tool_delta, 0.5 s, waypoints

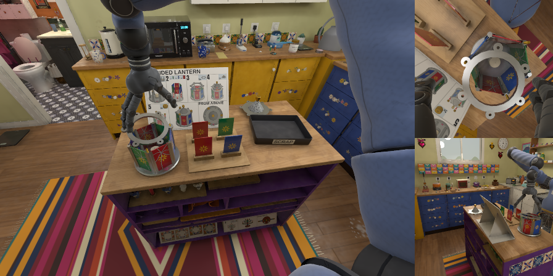R -206 349 501, -5 100 4, -69 -1 -73, 152, tips 0 -101 172, 15 99 173, -15 99 173. Camera 554, 0 68 73, 100 0 0

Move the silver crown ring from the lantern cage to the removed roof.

R496525509498487506500t500500500i500500500m500500500
